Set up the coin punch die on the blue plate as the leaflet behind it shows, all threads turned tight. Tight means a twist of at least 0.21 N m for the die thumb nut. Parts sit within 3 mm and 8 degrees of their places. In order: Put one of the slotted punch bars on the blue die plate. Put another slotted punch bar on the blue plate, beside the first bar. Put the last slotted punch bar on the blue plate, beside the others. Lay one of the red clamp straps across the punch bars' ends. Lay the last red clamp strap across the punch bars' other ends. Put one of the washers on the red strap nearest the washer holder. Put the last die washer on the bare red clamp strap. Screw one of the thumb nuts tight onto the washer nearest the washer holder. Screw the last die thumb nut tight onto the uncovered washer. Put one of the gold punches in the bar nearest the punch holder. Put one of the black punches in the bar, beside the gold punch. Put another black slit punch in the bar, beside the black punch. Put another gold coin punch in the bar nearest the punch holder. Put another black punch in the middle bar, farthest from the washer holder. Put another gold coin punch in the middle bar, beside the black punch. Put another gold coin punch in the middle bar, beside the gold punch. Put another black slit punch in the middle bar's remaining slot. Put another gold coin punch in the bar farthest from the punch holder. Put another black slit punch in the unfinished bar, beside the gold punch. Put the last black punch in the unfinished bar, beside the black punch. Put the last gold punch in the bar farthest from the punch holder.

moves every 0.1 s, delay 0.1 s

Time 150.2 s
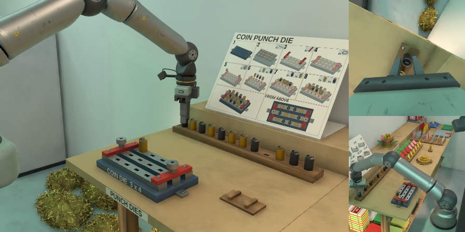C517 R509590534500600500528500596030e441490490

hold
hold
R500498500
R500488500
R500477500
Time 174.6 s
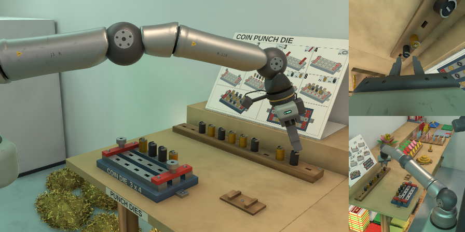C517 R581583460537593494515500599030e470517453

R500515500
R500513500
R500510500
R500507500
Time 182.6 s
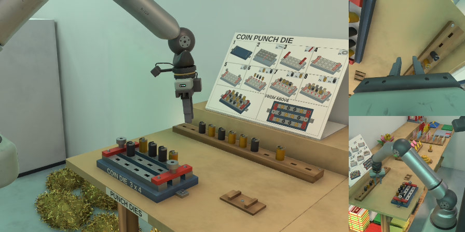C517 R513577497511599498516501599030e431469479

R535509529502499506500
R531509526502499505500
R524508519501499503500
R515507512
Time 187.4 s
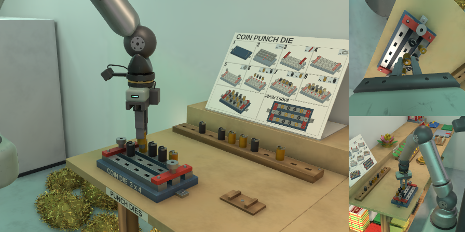C517 R479575455500600500515500599022e419450455

R500509500
hold
hold
R500500500
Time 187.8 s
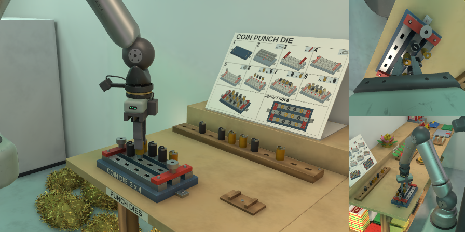C517 R478582454500600500515500599022e422452456

hold
R500501500
R500502500
R500503500
R500504500
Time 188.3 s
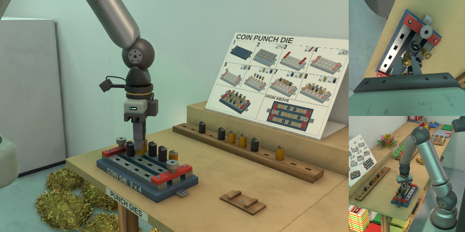C517 R478582454500600500515500599022e422452456

R500504500
R500504500
R500504500
R500505500
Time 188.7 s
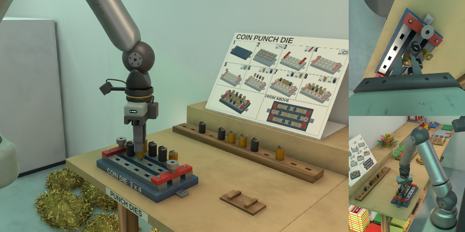C517 R478584454500600500515500599022e424453457

R500505500
R500504500
hold
hold
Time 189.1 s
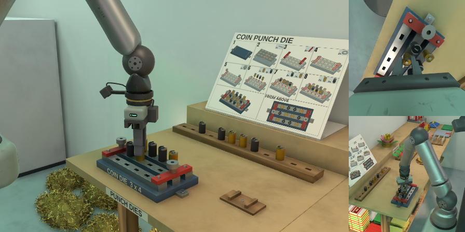C517 R478586454500600500515500599022e425454457

R500500500
hold
R500500500500501500510
R500500500500501500508
R500500500500500500500
hold
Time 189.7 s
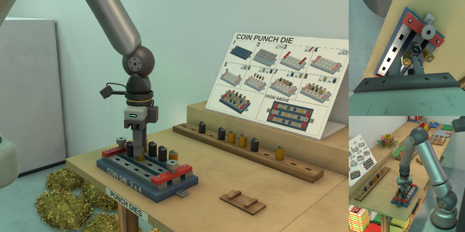C517 R478586454500600500516500599030e425454457

hold
hold
R500489500
R500478500
R502473501
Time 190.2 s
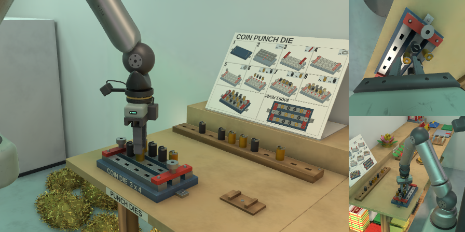C517 R478585454500600500515500599030e424454457

R507475505
R519482512
R532491520
R540499525
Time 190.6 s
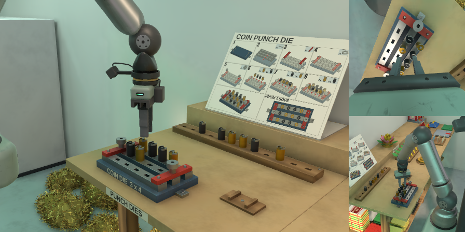C517 R484574458500600500515500599030e419451456

R542502527
R542503527
R543504526
R543505526
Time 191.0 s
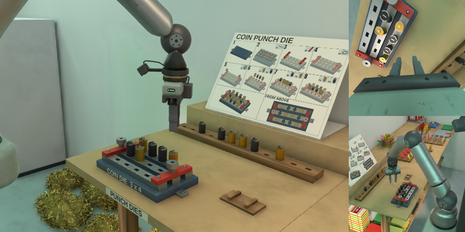C517 R500574468500600500515500599030e429459464

R543506527
R543506527
R542507527
R542507526
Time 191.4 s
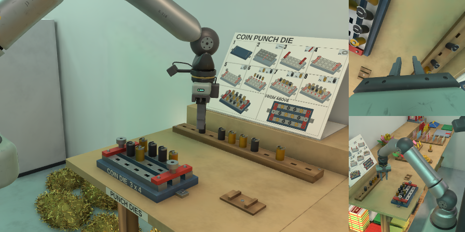C517 R521577482499600500515500599030e441473470

R542508526
R540509524
R535509522500499499500
R525508516
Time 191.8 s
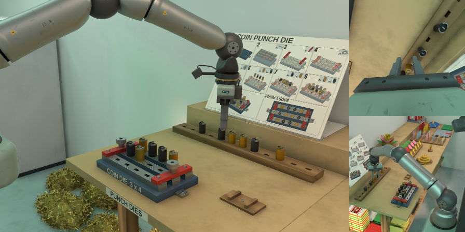C517 R538581493499600500515500599030e453491474

R516507510
R508503504
R503501501
hold
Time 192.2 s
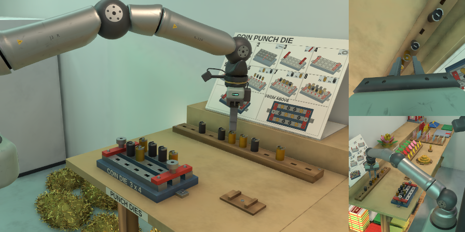C517 R544583497500600500515500599030e459504474

hold
R501505500
R501511500
R500515500
R500513500
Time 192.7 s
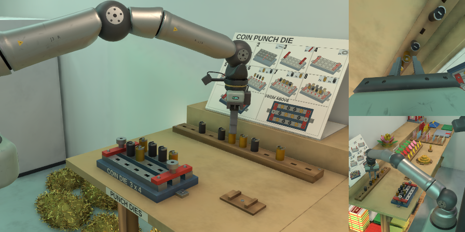C517 R544585497500600500515500599030e460505474

R500511501
R500507500
R500503500
hold
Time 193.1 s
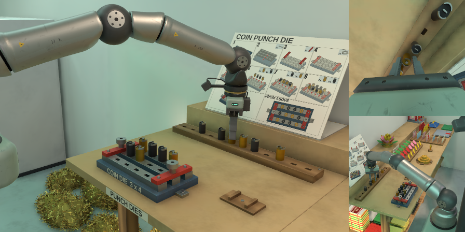C517 R544590497500600500515500599030e460507474

hold
hold
R500500500500500500470
hold
hold
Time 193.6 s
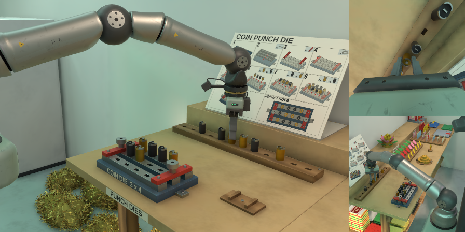C517 R544590497500600500514500599025e460507474

hold
R500494500
R500483500
R500473499
R499467499
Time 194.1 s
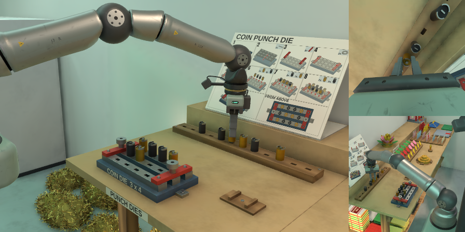C517 R544587497500600500515500599022e460506474

R493467494
R482469485
R472474477e474450498
R466480472e471450496
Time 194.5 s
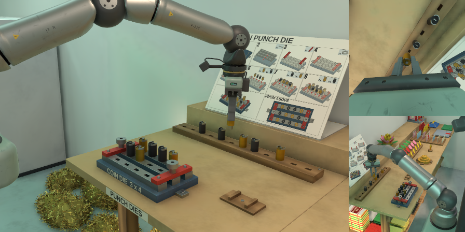C517 R541574494500600500514500599022e455494473

R462486470e471454492
R461490468e472459489
R461494468500500501500e473465488
R461496468
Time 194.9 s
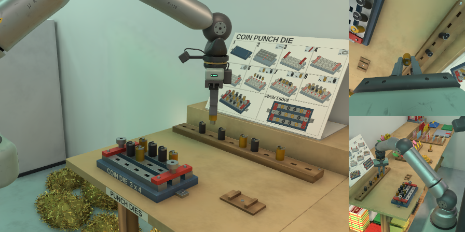C517 R525567481501600500515500599022e442473469

R461498468
R460500468
R461503468
R461505468
